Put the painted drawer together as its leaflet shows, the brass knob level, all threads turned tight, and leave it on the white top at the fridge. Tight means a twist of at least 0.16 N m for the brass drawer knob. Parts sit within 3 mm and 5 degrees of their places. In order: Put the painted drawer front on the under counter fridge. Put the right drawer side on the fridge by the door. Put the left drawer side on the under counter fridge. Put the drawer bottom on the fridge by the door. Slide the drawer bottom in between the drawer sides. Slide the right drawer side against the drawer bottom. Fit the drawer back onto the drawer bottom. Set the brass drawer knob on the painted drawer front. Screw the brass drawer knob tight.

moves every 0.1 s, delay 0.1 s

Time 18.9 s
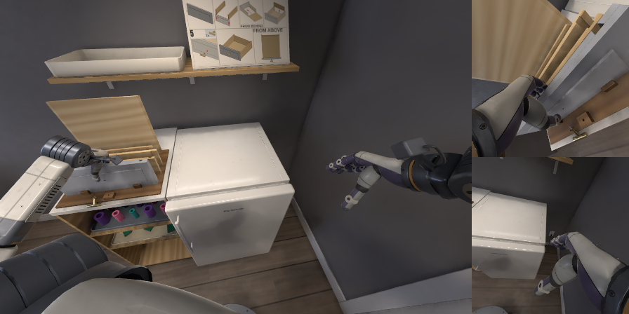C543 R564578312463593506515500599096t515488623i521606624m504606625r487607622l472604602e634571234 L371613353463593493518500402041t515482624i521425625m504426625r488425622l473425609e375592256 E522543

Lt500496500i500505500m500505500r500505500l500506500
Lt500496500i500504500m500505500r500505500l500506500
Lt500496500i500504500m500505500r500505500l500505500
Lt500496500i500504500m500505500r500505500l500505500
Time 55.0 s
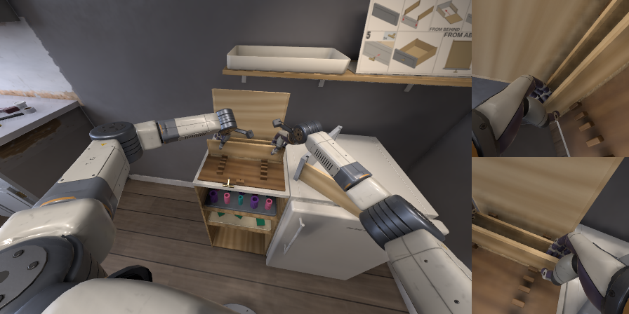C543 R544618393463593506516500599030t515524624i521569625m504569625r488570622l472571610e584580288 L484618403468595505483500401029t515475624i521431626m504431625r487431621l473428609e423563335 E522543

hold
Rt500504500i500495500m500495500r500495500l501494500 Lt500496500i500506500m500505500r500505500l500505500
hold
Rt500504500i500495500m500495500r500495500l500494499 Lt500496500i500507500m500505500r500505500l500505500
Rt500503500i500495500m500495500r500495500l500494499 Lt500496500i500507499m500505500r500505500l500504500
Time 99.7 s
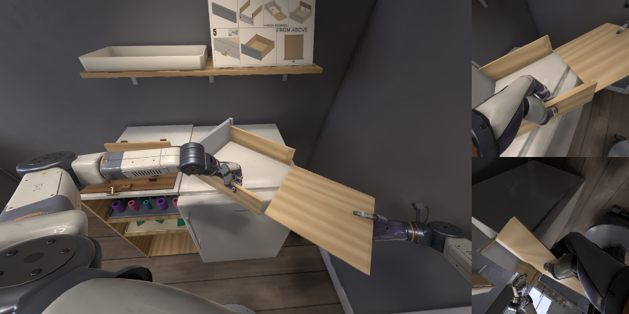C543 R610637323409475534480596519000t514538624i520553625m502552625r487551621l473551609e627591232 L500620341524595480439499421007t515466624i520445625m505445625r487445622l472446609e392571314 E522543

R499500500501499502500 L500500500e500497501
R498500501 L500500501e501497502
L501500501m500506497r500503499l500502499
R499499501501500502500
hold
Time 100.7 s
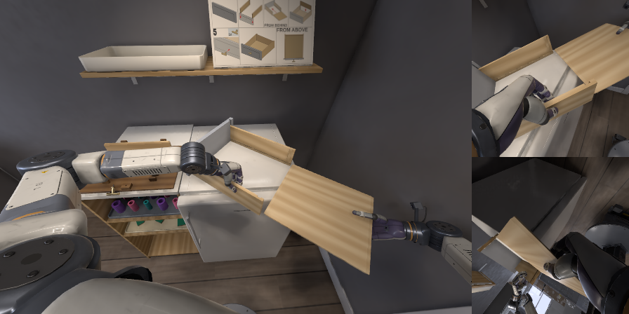C543 R610637323409473533479596520000t514538624i520553625m502552625r487551621l473551609e626592234 L501620341524595480439499421007t515466624i520445625m504445625r487446622l472447609e392571315 E522543

R499499500500501501500 L501499501
hold
R499499499
hold
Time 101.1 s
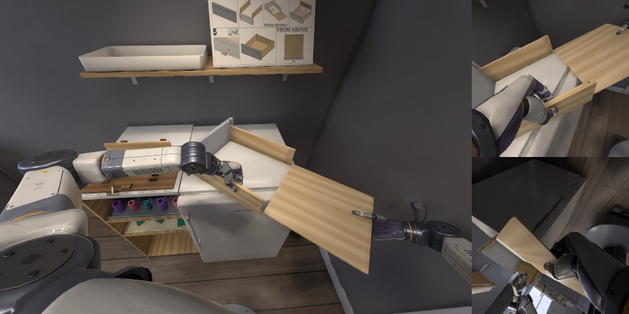C543 R610637323410474534480596519000t514538624i520553625m502552625r487551621l473551609e626592233 L501620341524595480439499421007t515466624i520445625m504445625r487446622l472447609e392571315 E522543

hold
hold
R499499500
R498499501
R497499501
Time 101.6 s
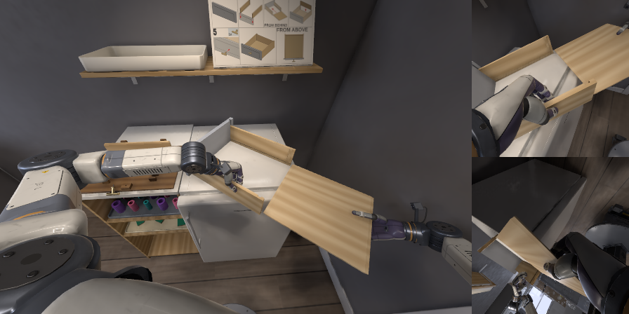C543 R609638324410474534480596519000t514538624i520553625m502552625r487551621l473551609e626592233 L501620342524595480439499421007t515466624i520445625m504445625r487446622l472447609e392571315 E522543

R497499501
R498499501
R498499500
hold
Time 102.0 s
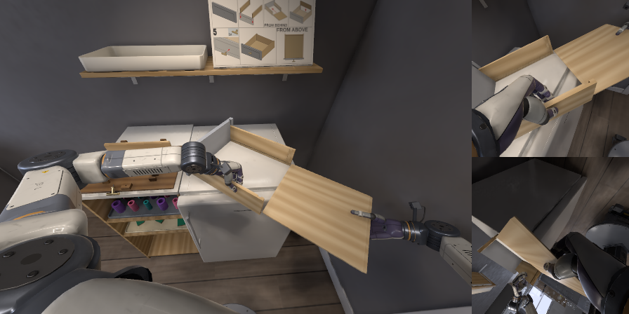C543 R608637324410474534479596519000t514538624i520553625m502552625r487551621l473551609e626592233 L501620342524595480439499421007t515466624i520445625m504445625r487446622l472447609e392571315 E522543

hold
R500499500
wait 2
R499499501 Lt502478492i500512495l502501500
hold
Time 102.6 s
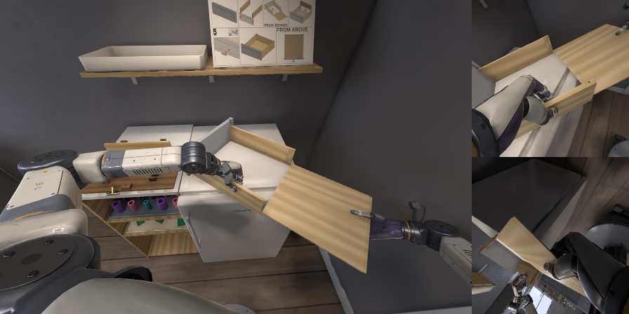C543 R608638324410474534480596519000t514538624i520553625m502552625r487551621l473551609e626592233 L501620342524595480439499421007t515466624i520445625m504445625r487446622l472447609e392571315 E522543

R498499502
R498499502
R497499502 Lr500502500l500501500
R497499501
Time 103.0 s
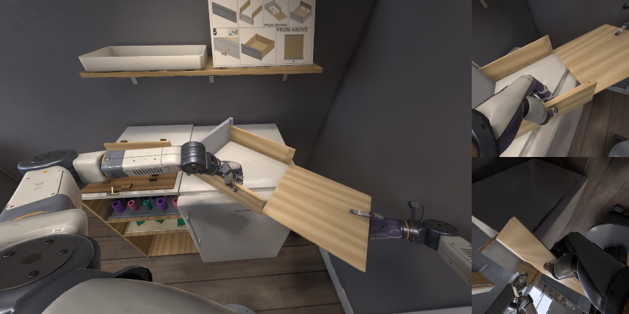C543 R608638325410474534480596519000t514538624i520553625m502552625r487551621l473551609e626592233 L501620342524595480439499421007t515466624i521445625m504445625r487446622l473447609e392571315 E522543

R497499501
R497499501 Lr501503499l500501499
R497499502
R496499502
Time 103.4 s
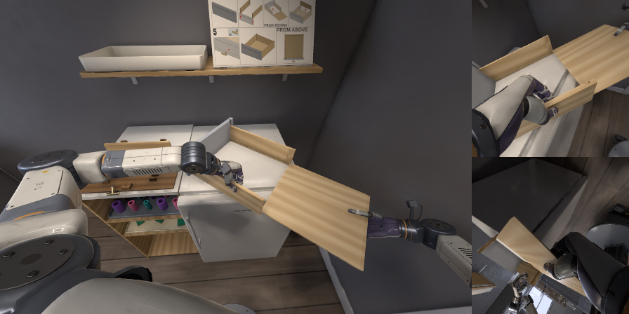C543 R607638326410474534480596519000t514538624i520553625m502552625r487551621l473551609e626592234 L501620342524595480439499421007t515466624i521445625m504445625r487446622l473447609e392571315 E522543

hold
R498498500
hold
hold
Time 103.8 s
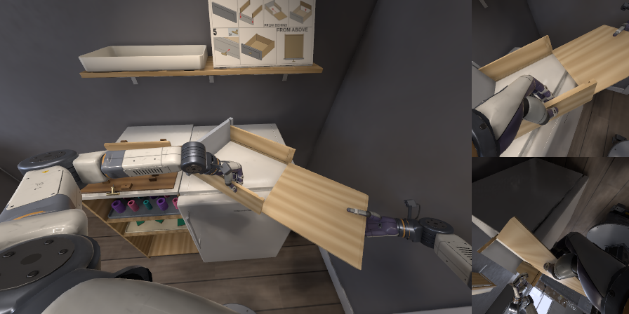C543 R606637326410474534480596519000t514538624i520553625m502552625r487551621l473551609e626593234 L501620342524595480439499421007t515466624i521445625m504445625r487446622l472447609e392571315 E522543

hold
R496499502
R493499504t502536481i500481491m503488494
R489499507
R488499508m501489495
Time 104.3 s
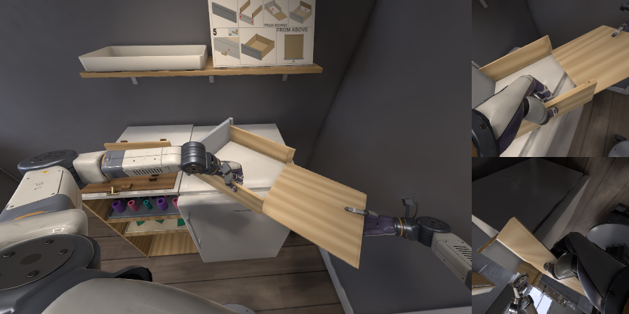C543 R604638328410474534480596519001t514538624i519553625m507553626r487551621l473551609e625593234 L501620342524595480439499421007t515466624i521445625m504445625r487446622l472447609e392571315 E522543

R484499510m498492497
R482499512 Li500511495r500503499l499500500
R480499513m501489494r500498499
R479499514
